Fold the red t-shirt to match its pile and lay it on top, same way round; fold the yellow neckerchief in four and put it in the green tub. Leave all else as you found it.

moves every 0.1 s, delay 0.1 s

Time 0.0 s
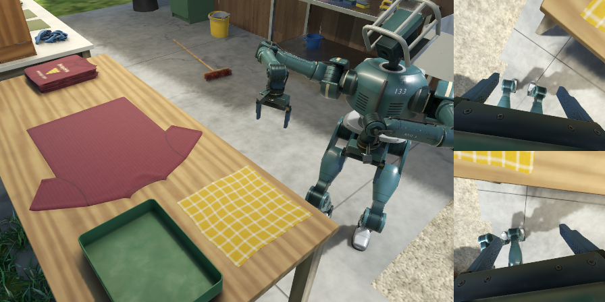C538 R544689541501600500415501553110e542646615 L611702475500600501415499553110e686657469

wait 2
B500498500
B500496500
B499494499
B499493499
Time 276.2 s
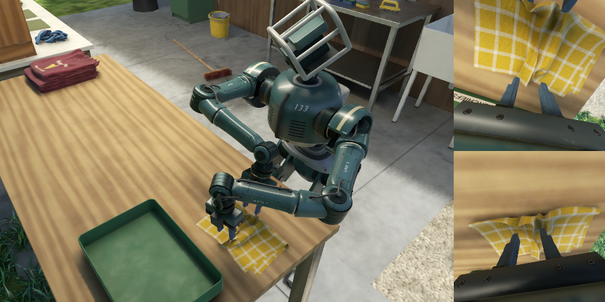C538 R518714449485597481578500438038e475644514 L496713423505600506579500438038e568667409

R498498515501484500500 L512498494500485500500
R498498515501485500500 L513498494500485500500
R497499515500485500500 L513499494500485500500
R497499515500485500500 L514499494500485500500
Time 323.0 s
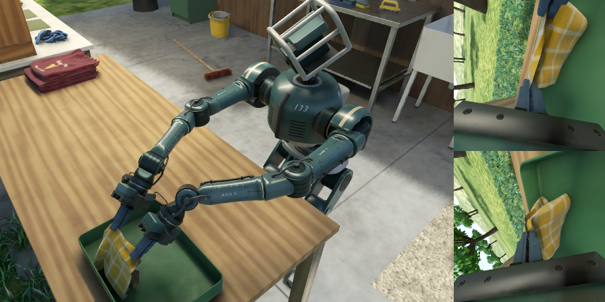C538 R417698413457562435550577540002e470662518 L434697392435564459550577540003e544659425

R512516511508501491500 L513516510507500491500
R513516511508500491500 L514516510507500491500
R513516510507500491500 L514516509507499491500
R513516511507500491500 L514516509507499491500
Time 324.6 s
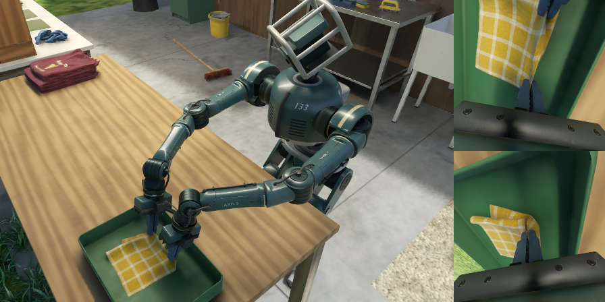C538 R438722429491592462574531559002e469666520 L455721408471595488574531559003e546664424

L503503502
R500502502
hold
hold
hold
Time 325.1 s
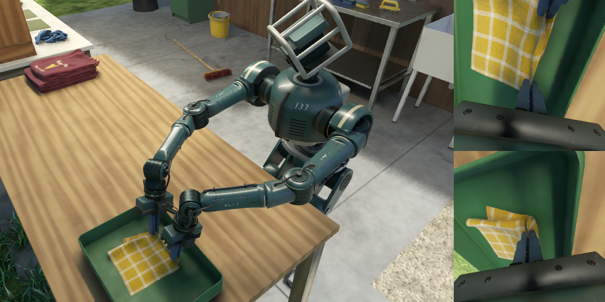C538 R439722429492593463575530560002e469666520 L455722408472595488575529560003e545664424

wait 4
R499497500500501501500 L500496499499500501500
R499493500498501503500 L499492499498500503500
R498487499496500505500 L498486498496500505500
R497482498495500506500 L497482498494500507500
R496479497493500508500 L496479497492500509500
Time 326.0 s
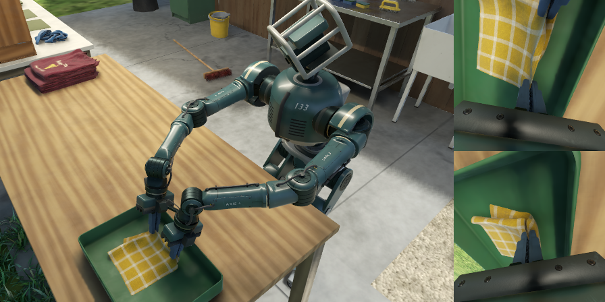C538 R438719429488591460573536558002e466665524 L455718408467593485573535558003e549662421

R496480497492500510500 L496480497492500510500
R495482496492500510500 L495481496492500510500
R495483495492500510500 L494483495492500510500
R494484495491500510500 L493485495491500510500
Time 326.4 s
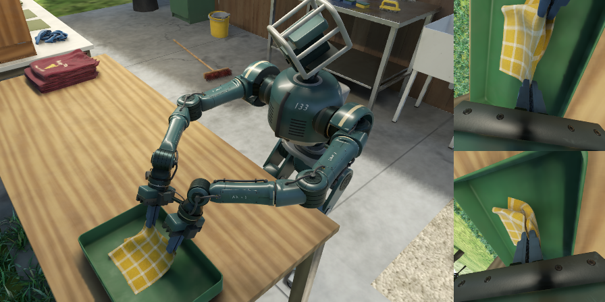C538 R436710427476583450567551553002e462662529 L453710406454585475567552554003e554659417

R493485495491500510500 L493485495491501510500
R492486494492500510500 L492485494492501510500
R492486493492500511500 L492486493492500510500e505495496
R491485493492500511500 L491485493492500510500
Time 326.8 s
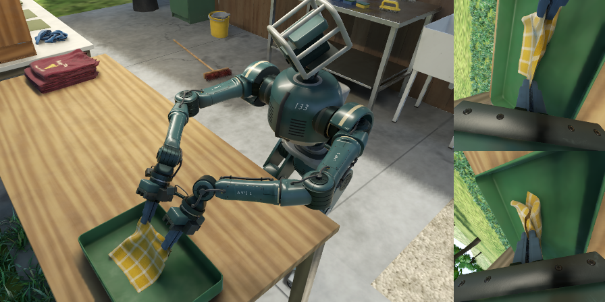C538 R433704425464572441559567546002e460661533 L450703404442574465558567546003e557658415

R490484493492500510500 L491484493492500510500
R489483492493500508500 L489484491493500509500
R487483490494500507500 L488484490494500507500
R484483488494500507500 L485483488494500507500
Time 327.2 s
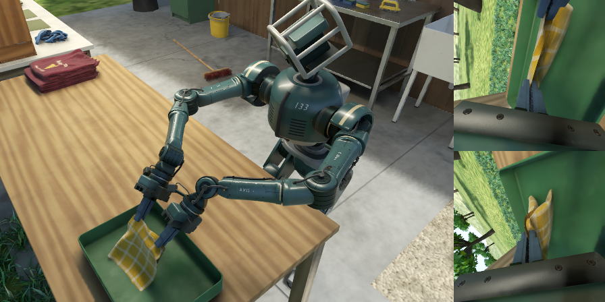C538 R429697422455560434549578538002e460660533 L445697401433561458548579538003e557657415

R483483487495500507500 L484482486494500507500
R483484487495500507500 L483484485494500507500
R482486487495500507500 L482486486495500506500
R482488486495500506500 L482489486496499505500
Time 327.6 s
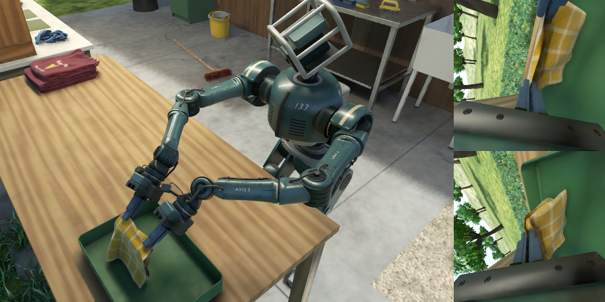C538 R422691416450550430540586532002e462659529 L438690395427551454540586531003e553657417

R482491486496500505500 L483490485496499505500
R484493487497500504500 L485493486496500504500
R486494488497500504500 L486494488497500503500
R489496491 L489496491498500503500
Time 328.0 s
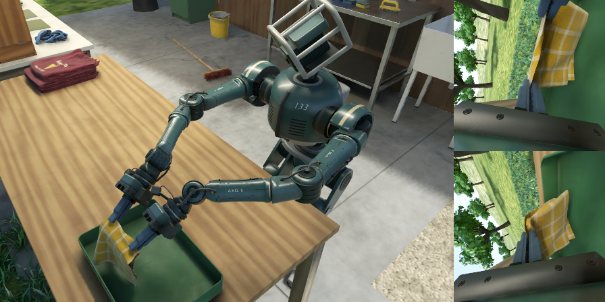C538 R414687411447543427534590528002e467660522 L431686390424544451534590527003e547658422

R492498494498500502500 L493497493498500502500
R495499497 L497499496
hold
hold
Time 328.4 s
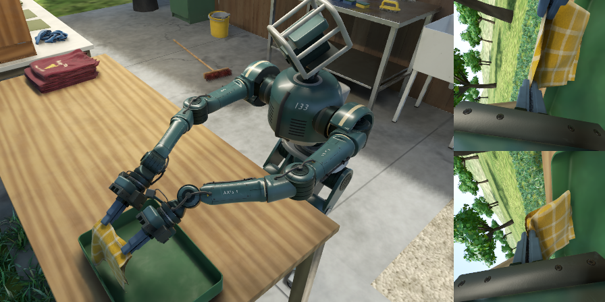C538 R411686408446540426532591526002e469660519 L428685388423541450533591525003e545659424

hold
hold
hold
hold
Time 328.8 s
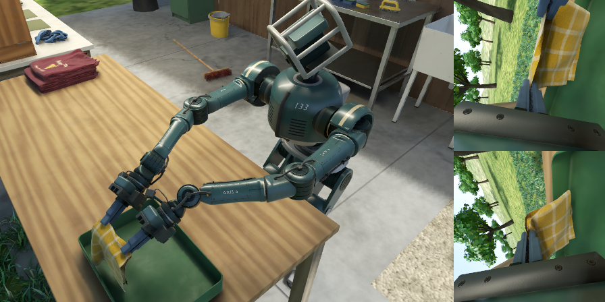C538 R411686408446540426532591526002e469660519 L428685388424541450532591525003e545659424

hold
R498503499 L498503498
R496506497 L496507496500500501500
R495511495 L495512496
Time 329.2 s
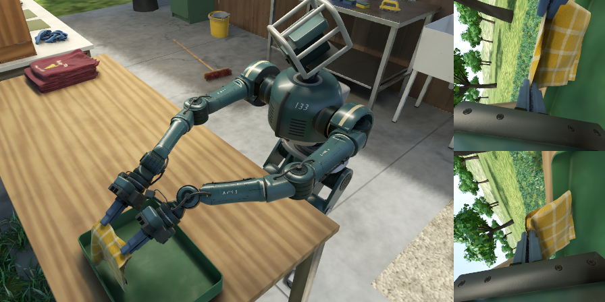C538 R411687408446540426532591526002e471661517 L427687387423541450532591525003e544660425

R496513495499500501500 L495515496499500501500
R497514497499500502500 L497514497499499501500
R499512499 L499512500
R504508503 L504509504
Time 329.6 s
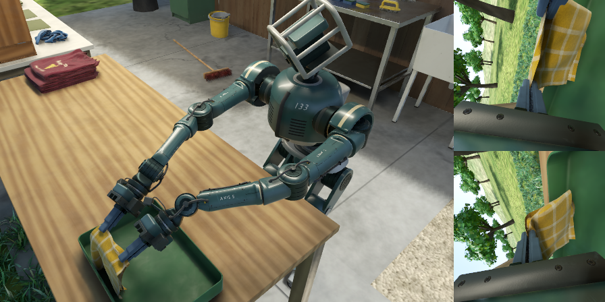C538 R409693407445538426531592525002e474664514 L426692386423540450531592525003e542663428

R510506508 L510506508
R515505512500500499500 L515505512e517497482
R518504514501500498500 L517505514501500499500
R517505515502500497500 L517505514502500498500
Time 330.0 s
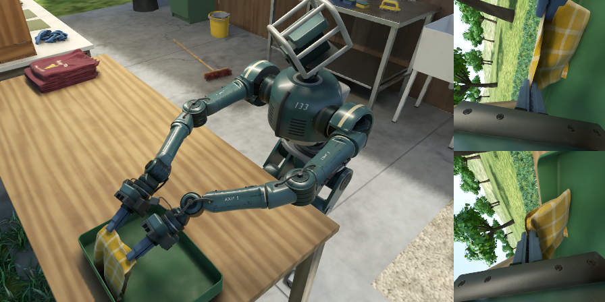C538 R415695411446540426532591525002e466664523 L432695390423540450531592525003e549663421

R516508514503500497500 L516507514503500496500
R515509512504500496500 L515509513504500495500
R515510512504500495500 L515509512504500495500
R514510511504500494500 L514510511505500495500
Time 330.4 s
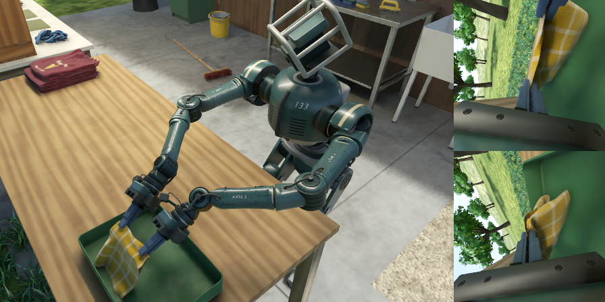C538 R422698416448546428537588530002e462664530 L438698395426547452537588530003e554662417

R512511511505501494500 L512510511505500494500
R512510509506500493500 L511510510506500493500
R511511509507500492500 L511511509507500491500
R510511509508500491500 L510511509508500491500
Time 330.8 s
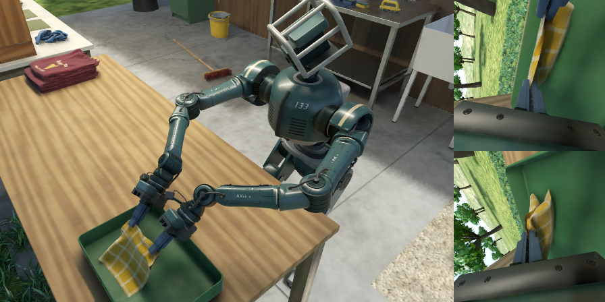C538 R427703420453557432546581536002e461664532 L444702400432558456545581537003e556662416

R510511508508500490500 L509511508508500491500
R509511507508500490500 L509512508508500491500
R508512506508500491500 L509512507508500490500
R507512506508500491500 L508512507508500490500
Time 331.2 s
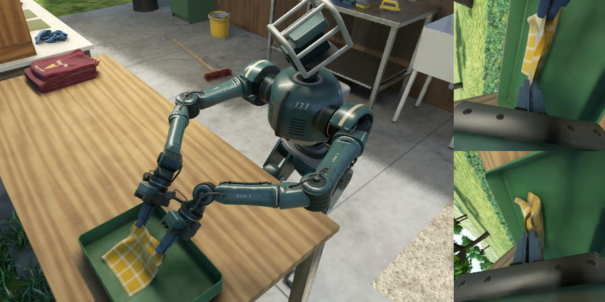C538 R431708424462570440556569545002e461663531 L447707403440571463556570545003e555661416

R507512506508500490500 L507512506508500491500
R507513506507500490500 L506513505508500491500
R507514505507500491500 L506513505508500491500
R506514505508501491500 L506513505508500490500
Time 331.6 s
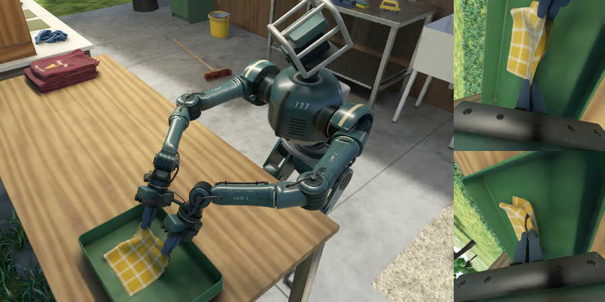C538 R434713426473580447565556552002e463664529 L450713405451583472564556552003e553662418

R505513505508501491500 L506513504508500490500
R505512504508500491500 L505512504507500491500
R504512504508500491500 L505512504507500491500
R504510504507500492500 L505511504507500492500
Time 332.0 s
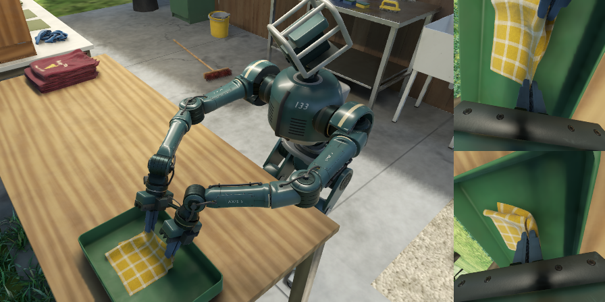C538 R436718428484589457572540557002e466665523 L452718407463591482571540557003e548663422

R504509504506500493500 L504509503506500493500
R503507503505500494500 L503507502505500494500
R502505502503500496500 L502505502503500496500
R501503501502500498500
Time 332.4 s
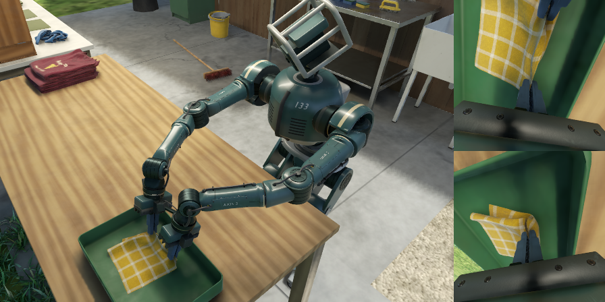C538 R438721429492593463575530559002e470665519 L454721408471595488574530560003e544664426

hold
hold
hold
R499498500499500501500 L500498499499500501500
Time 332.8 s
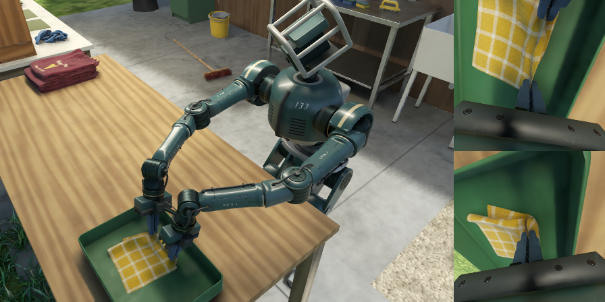C538 R438721429493593464575529560002e471665518 L454721408471595489574530560003e544664426

R499497500498500502500 L499496499498500502500
R498494499497500504500 L498494499497500503500
R497493498496500505500 L498492498496500504500e509492492
R498491498495500506500 L498491497495500506500e511492489
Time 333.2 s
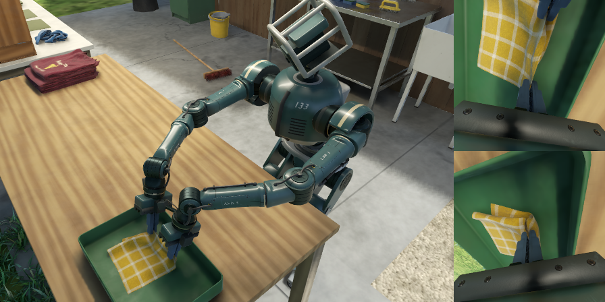C538 R437719428488591460573536558002e468665522 L453719408467593485573536558003e546663423

R497490498494500507500e489497513 L497490497494500507500
R496490497494500507500e492494512 L497490497494500507500
R496491497494500507500e493494510 L496490497494500507500e508498493
R496494497494500507500 L496493496494500507500
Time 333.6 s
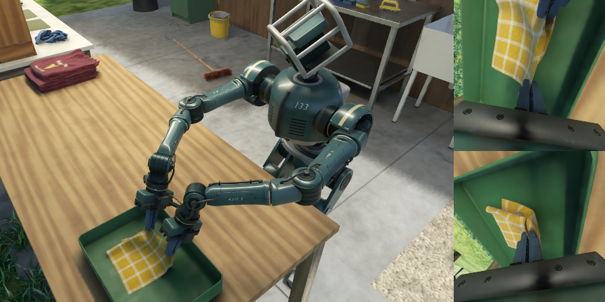C538 R436715427479585452569548554002e464664527 L452715406458588477569548555003e550660420

R495492496494500507500 L495493496494500507500
R495492496494500507500 L495492496494500507500
R496494496495500506500 L496494497495500506500
R497496497496500505500 L497496497497500504500
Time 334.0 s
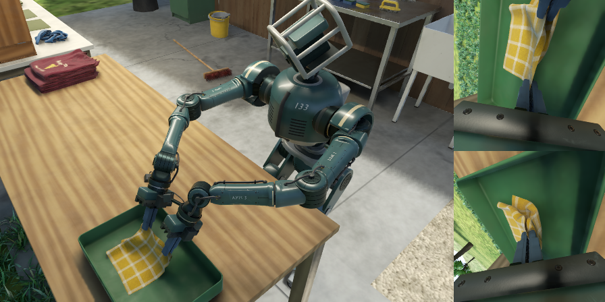C538 R434713426471579446564559550002e462663530 L450712405449581470563558551003e553660418

R497496498 L498497498498500503500
R499498499499500502500
L499500500499500501500
R500501500500500500500 L499500500
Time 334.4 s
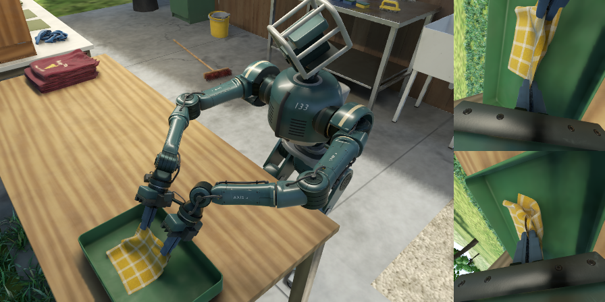C538 R433711425468576444562562549002e462663530 L449711404447579468562561549003e554660417

hold
L500500500
R500499500
R500497500499500501500 L500497499499500501500
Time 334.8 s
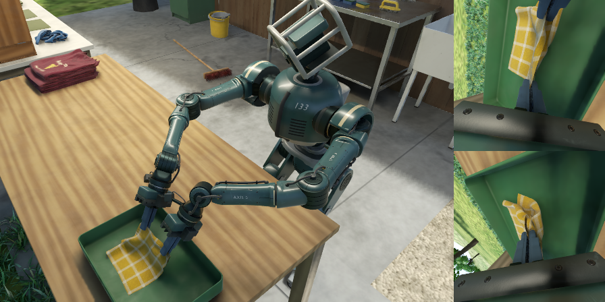C538 R433712425468577444562561549002e462663530 L449711404447579468562561549003e553660417

R499493499498500503500 L499493499498500503500
R497488498496500505500 L498488498496500505500
R496484497495500506500 L497485496495500506500
R495482496494500507500 L495482495494501507500
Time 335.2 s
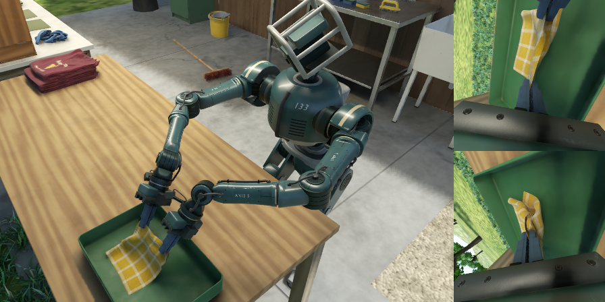C538 R432707424464572440558567546002e461661532 L448707404442574465558567546003e555659416

R494481495493500508500 L493481495493501508500
R493481494493500509500 L492481494493500508500
R492482493493500509500 L492482493493500508500
R491483492494500508500 L492483492494500508500
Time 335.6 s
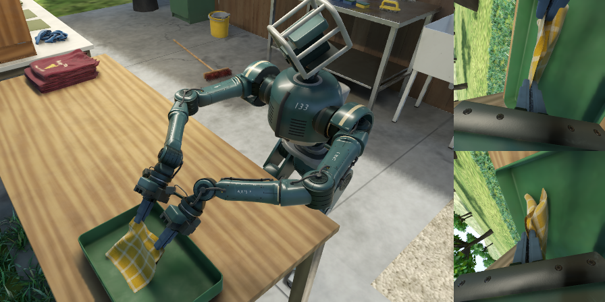C538 R429699422456561434549578539002e460660533 L445699401434563459549578539003e556658415

R490484492495500506500 L491484492495500507500
R489485491495500506500 L489485490495500506500e495494503
R487485490495500506500 L487485489495500505500e492494505
R486487489496500505500 L486487489496500505500
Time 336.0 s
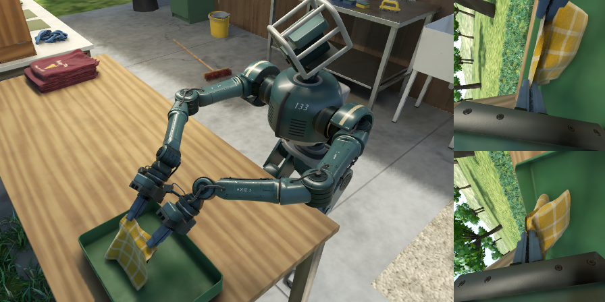C538 R424693418451552430542585533002e461659531 L441693397429553455542584533003e555656416

R485488488496500505500 L485488489496500505500
R486491488496500505500 L486492488496500505500
R485494488496500505500 L486495488496500505500
R484496486496500505500 L484497486496500505500
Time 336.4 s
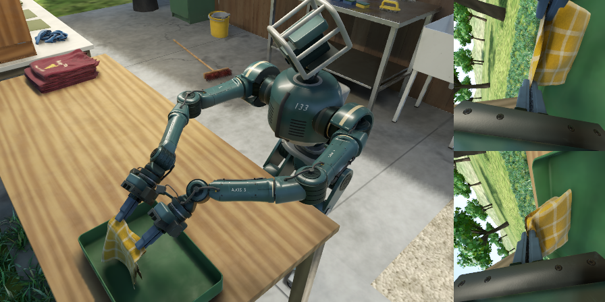C538 R418689413447544427536589529002e464660526 L434689392425546452536589528003e551658419

R482498485496500505500 L481498485496500504500
R482499485497500504500 L481499485496500504500
R482499486497500504500 L483498486497500504500
R487498489497500504500 L488498489497500504500
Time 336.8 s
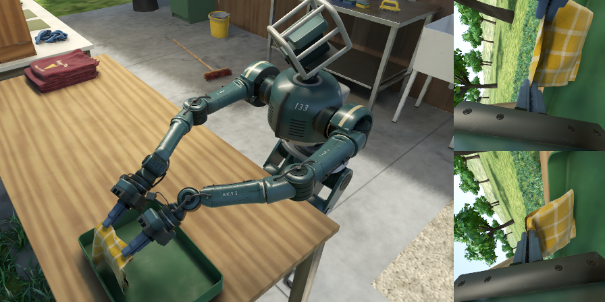C538 R410689407445538425530592524002e472662517 L427688386423539450531592524003e543660426

R491500493497500504500 L492500493497500504500
R496507497 L496507497
R499515499 L499514499500500500500
R500519501501500499500 L501520501501500499500
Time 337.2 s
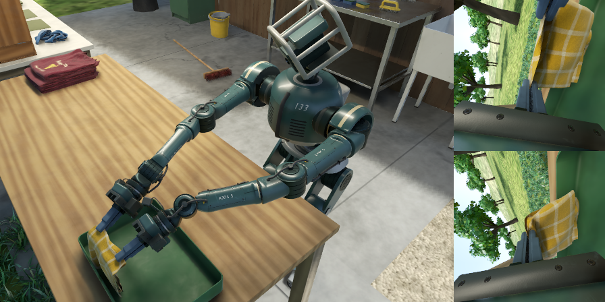C538 R408691405444534424527594522002e477665511 L424691385421535449528594522003e541663429

R502521502502500498500 L502521502501500498500
R503518503502500497500 L504519503502500498500
R504515504502500497500 L505515504502500497500
R504512504 L505511503502500497500
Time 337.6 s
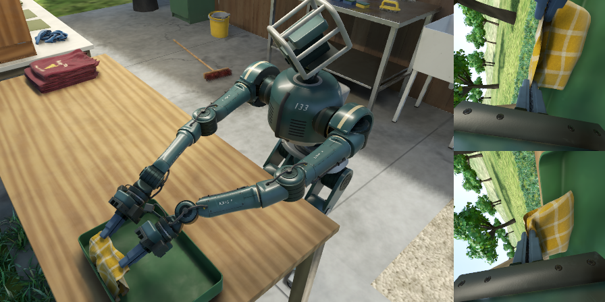C538 R409699406445538425530592524002e477667512 L426699386423539450531592524003e541667429

R503509503501500499500 L503507503
R501504502501501499500 L502504501
hold
R500499500500500500500
